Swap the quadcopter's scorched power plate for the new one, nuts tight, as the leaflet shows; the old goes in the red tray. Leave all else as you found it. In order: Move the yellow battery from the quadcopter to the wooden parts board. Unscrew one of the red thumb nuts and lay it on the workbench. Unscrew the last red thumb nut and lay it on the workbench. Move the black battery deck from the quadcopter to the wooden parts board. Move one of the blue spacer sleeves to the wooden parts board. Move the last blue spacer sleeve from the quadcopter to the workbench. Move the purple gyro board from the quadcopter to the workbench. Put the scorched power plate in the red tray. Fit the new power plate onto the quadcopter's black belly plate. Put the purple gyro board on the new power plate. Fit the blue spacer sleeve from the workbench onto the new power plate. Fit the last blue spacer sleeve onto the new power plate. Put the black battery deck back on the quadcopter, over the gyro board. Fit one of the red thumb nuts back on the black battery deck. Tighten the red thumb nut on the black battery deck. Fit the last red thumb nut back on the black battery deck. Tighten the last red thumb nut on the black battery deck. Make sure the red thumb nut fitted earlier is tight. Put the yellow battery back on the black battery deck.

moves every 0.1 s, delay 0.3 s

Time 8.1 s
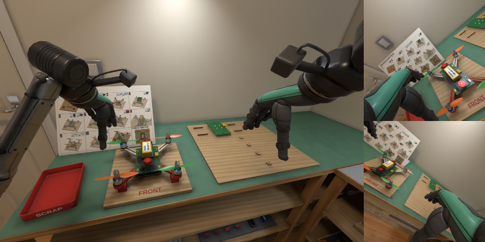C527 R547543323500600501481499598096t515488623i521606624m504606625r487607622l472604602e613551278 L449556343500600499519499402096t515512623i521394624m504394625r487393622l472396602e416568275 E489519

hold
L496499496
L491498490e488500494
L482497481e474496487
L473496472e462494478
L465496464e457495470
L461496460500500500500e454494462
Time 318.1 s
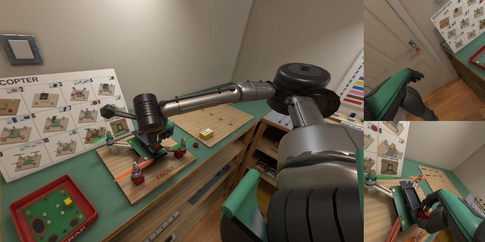C532 R487582350501599510513490599023t515528625i524566626m506564625r490541566l479539560e566521333 L383554243500600500571500429096t515512623i521394624m504394625r487393622l472396602e400547151 E454526

R500503499499500499500t501515496i498493497m500495497r500500497l501500498
Rt502522493i498490496m500492496l501500497
R501502500499501500500r500500497
R501502501499505500500t502518494m500491497r500500497l501500497
R501503501499510500500t501513497i500497500m500493498r500500497
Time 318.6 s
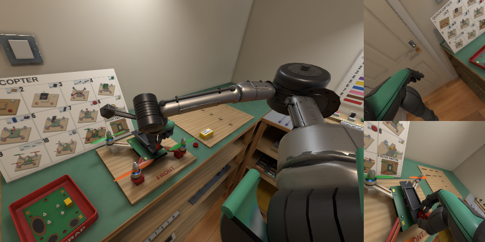C532 R487582350501599510513490599018t515529624i524563625m506561624r490541565l479539559e566521333 L383554243500600500571500429096t515512623i521394624m504394625r487393622l472396602e400547151 E454526

R500503501500517500500t500507499i500501501m499496499r500500497l500500498
R500504501500523500500t501503499i500503501m499497499r500501498l500501499
R500504501499529499500e468489505
R500503501499533499500t503505499r500501501l500501501
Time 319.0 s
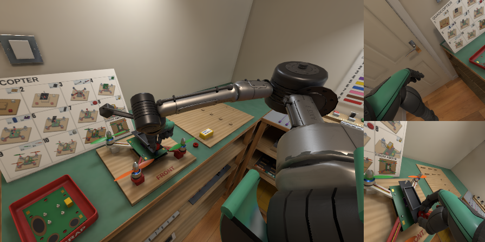C532 R487582350502600510519490598014t515531623i523559624m507561624r490541561l480539555e564520333 L383554243500600500571500429096t515512623i521394624m504394625r487393622l472396602e400547151 E454526

R500502501500535500500t504506499i500498499
R499501501500535500500t504507499i500497499
R499501501500532500500t505509498i499497499m500496499
R499501501500527499500t505511498i499497500m500495499r500500499l500500499e480500501
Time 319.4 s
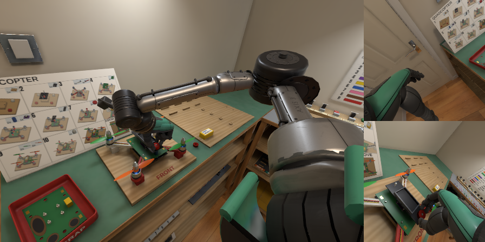C532 R487582349505600508554491584018t513529623i523563625m506561624r490541560l479540554e552516335 L384553243500600500571500429096t515512623i521394624m504394625r487393622l472396602e400547151 E454526

R499500500500519499500t503511497i499496499m500493497e484493498
R500500500500513500500t503512497m500491497r500500498e491490497
R500500500500507500500t504512496i499495498m500490496l500501499
Rt504514496l500501499
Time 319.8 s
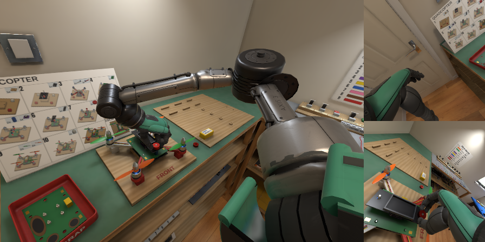C532 R487582349508600505585491552017t514530624i523561625m506563625r490542561l479540555e542517336 L384554243500600500571500429096t515512623i521394624m504394625r487393622l472396602e400547151 E454526

hold
Rt505516495i499494498m499489495r499501498l500500499
Rt504512497i499495499m499491497r500501499
Rt501504499i500498500m500497499r501500500
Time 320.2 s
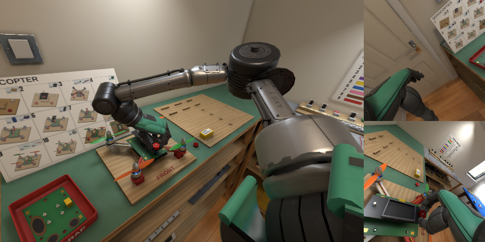C532 R487582350509600504590490541016t514531624i524561624m506563625r490542559l478541553e539514335 L384553243500600500571500429096t515512623i521394624m504394625r487393622l472396602e400547151 E454526

Rt500499500i500501500m501501500r500499501l500500501
Rt500499500i500502500m501502500
Rt500498500i499502500m500502500
Rt501498500i500503500m500502500
Rt501495500i500505500m500505500r500500501l501500501
Ri500506500r500499504l501499503
Rr500499505l501499504
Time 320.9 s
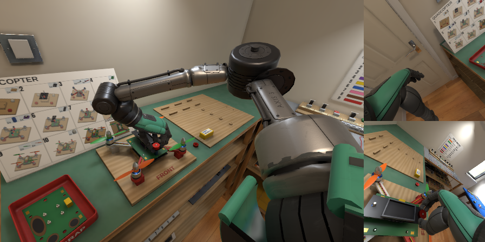C532 R487582350509600504591490541021t513528624i524563625m507566625r490541559l478541554e539514335 L384553243500600500571500429096t515512623i521394624m504394625r487393622l472396602e400547151 E454526

Rt501499501r500499505l500499504
Rt501499501r500500502
R500499500r500500502
R500497500l501500501
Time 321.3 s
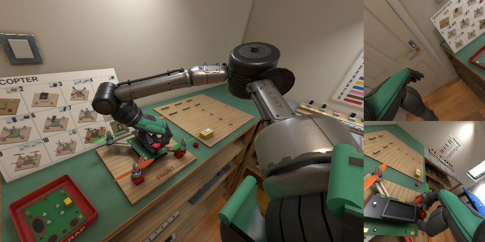C532 R487582350509600504591490541031t514524624i524569625m507570625r490540563l479540557e539515335 L384553243500600500571500429096t515512623i521394624m504394625r487393622l472396602e400547151 E454526

R500491500
R501484500500499501500
R507480504499492501500
R513481509499483500500
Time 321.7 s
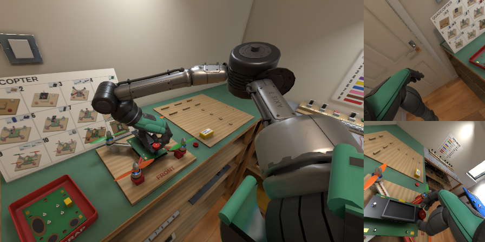C532 R487581350509600504591490541032t515523625i524570625m507570625r490540566l479539559e539514335 L384554243500600500571500429096t515512623i521394624m504394625r487393622l472396602e400547151 E454526

R519488514499476500500e537498496
R522496516499471501500
R523500517499469501500
R523501518499468501500
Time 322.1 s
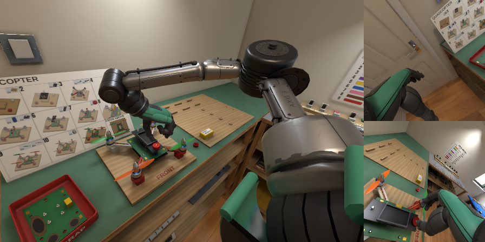C532 R490574352507600505583492556032t515523625i524570625m507570625r490540566l479539559e546513335 L384554243500600500570500429096t515512623i521394624m504394625r487393622l472396602e400547151 E454526

R523501518499468500500
R524500517499468500500e555546482
R525500517499468500500
R525501518499468501500
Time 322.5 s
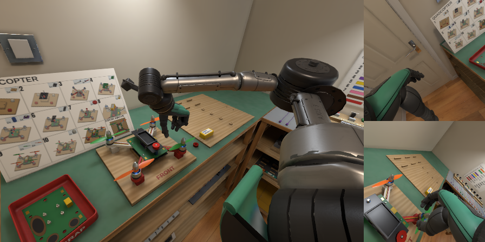C532 R500574359504600505549494587032t515523625i524570625m507570625r490540566l479539559e567519331 L384553243500600500570500429096t515512623i521394624m504394625r487393622l472396602e400547151 E454526

R524500518499468501500
R524501518499468500500
R524504518499468500500
R524508518499468500500
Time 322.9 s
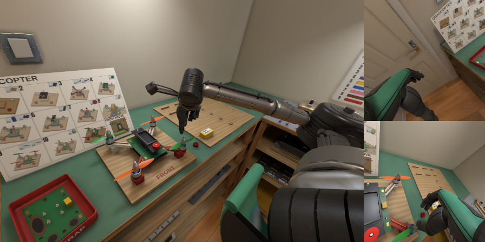C532 R510574367501600504505496600032t515523625i524570625m507570625r490540566l479539559e588538321 L384553243500600500570500429096t515512623i521394624m504394625r487393622l472396602e400547151 E454526

R524515518499468500500
R523522517499470500500
R519533514499476500500e505511487
R513539509500483500500e503510490
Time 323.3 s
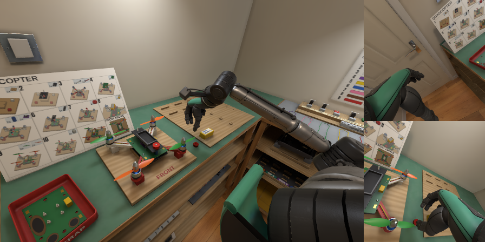C532 R520576374500600502459498591032t515523625i524570625m507570625r490540566l479539559e598552309 L384553243500600500570500429096t515512623i521394624m504394625r487393622l472396602e400547151 E454526

R507531505500491500500e502507493
R503519502500496500500e500505497
R501509500500498500500e500501499
R501506500
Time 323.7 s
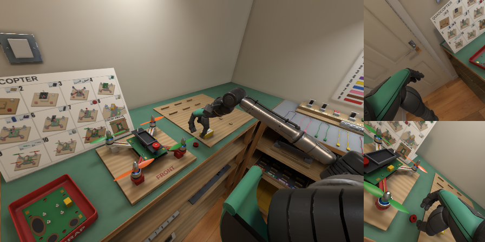C532 R526591379500600500432500574032t515523625i524570625m507570625r490540566l479539559e601557303 L384553243500600500571500429096t515512623i521394624m504394625r487393622l472396602e400547151 E454526

hold
R500501500
R500501500
hold
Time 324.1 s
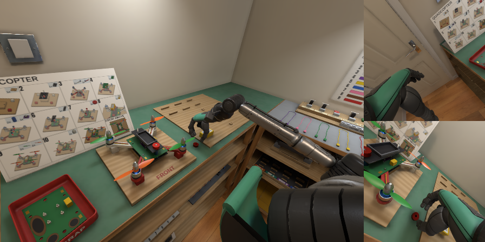C532 R527595380500600500431500572032t515523625i524570625m507570625r490540566l479539559e601558302 L384553243500600500571500429096t515512623i521394624m504394625r487393622l472396602e400547151 E454526

hold
hold
R500504498500499500500
R500509497
R500515498
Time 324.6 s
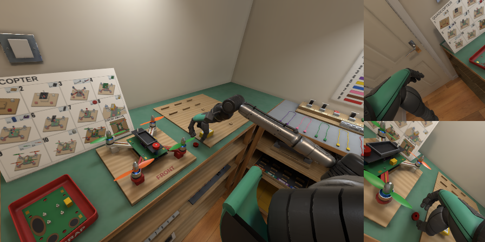C532 R527595380500600500431500572032t515523625i524570625m507570625r490540566l479539559e601558302 L384553243500600500571500429096t515512623i521394624m504394625r487393622l472396602e400547151 E454526

R500518499
R500515500
R500509500
R500504500e501497500
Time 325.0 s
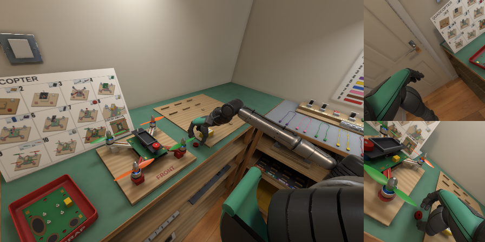C532 R527600379500600500430500571032t515523625i524570625m507570625r490540566l479539559e602559301 L384553243500600500571500429096t515512623i521394624m504394625r487393622l472396602e400547151 E454526

Re502494500
R500500500
R500500500
hold
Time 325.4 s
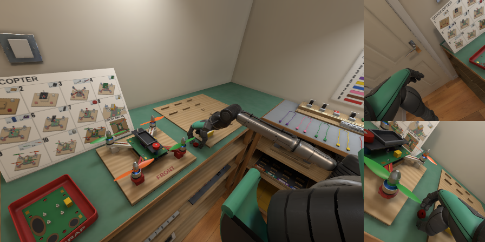C532 R527603379500600500430500571032t515523625i524570625m507570625r490540566l479539559e602558301 L384553243500600500570500429096t515512623i521394624m504394625r487393622l472396602e400547151 E454526

hold
Rt500506500i500496501m500495500
Ri500490501
Rt500506500i500493500m500494500
Rt500505500i500494500m500494500
Rt500501500m500497500
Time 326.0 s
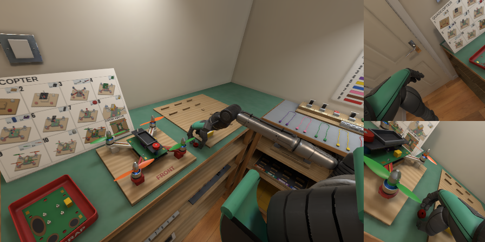C532 R527604379500600500430500571030t515524625i524569625m507569626r490540566l479539559e602557301 L384554243500600500571500429096t515512623i521394624m504394625r487393622l472396602e400547151 E454526

Rt501508497i499494498m499497498r500500499l500500499
Rt502517494i498490496m499494496r500500497l500500497
Rt503523492i498488496m499492496
R500498500r500500497
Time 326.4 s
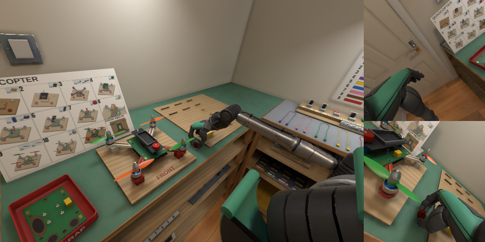C532 R527604379500600500430500571019t515528625i524562626m507563626r490540566l479539559e602557301 L384553243500600500571500429096t515512623i521394624m504394625r487393622l472396602e400547151 E454526

R500493500i498488496r500500497l501500498
R500488500t502520493i498487495l501501498
R500483499r500500497l500501498
R500485499r500500497l500500498
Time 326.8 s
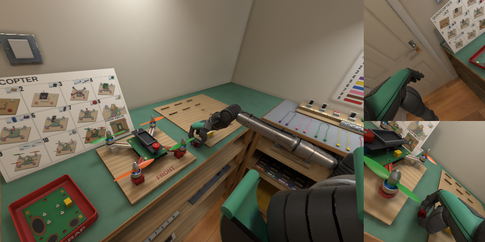C532 R527603379500600500430500571016t515531624i524562626m506562624r490540563l479540557e602557301 L384553243500600500571500429096t515512623i521394624m504394625r487393622l472396602e400547151 E454526

R500492500
Rt502518494i497491497m500491496r500501498l500501498
hold
hold
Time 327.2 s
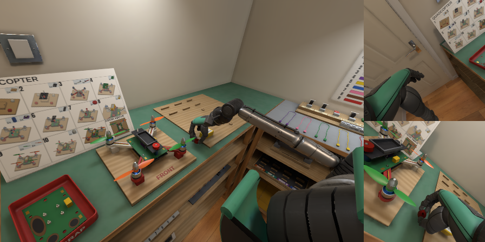C532 R527598379500600500430500571014t515532623i525559625m505563625r490540559l479540554e602556301 L384553243500600500571500429096t515512623i521394624m504394625r487393622l472396602e400547151 E454526

R500492500t501518494r499501499l500501499
R500483500
R499470500500499500500e498497505
R496461499500497500500r500501499l500500499e495498509
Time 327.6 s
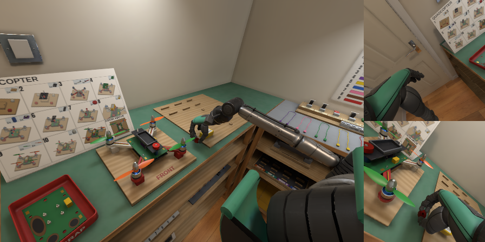C532 R527597379500600500430500571014t515532623i524559625m505563625r490541558l479541552e602556301 L384553243500600500571500429096t515512623i521394624m504394625r487393622l472396602e400547151 E454526

R487460498500489500500
R478465497500479500500
R471478496499472500500
R468489496499470500500
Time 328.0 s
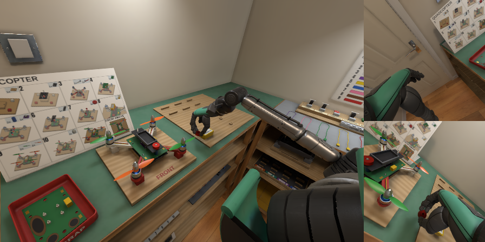C532 R526586379500600500429500570014t514532624i524560625m505563625r490542557l478542551e601555303 L384553243500600500570500429096t515512623i521394624m504394625r487393622l472396602e400547151 E454526

R467494496500470500500
R467495495500469500500
R468495495500469501500
R468495495499469501500
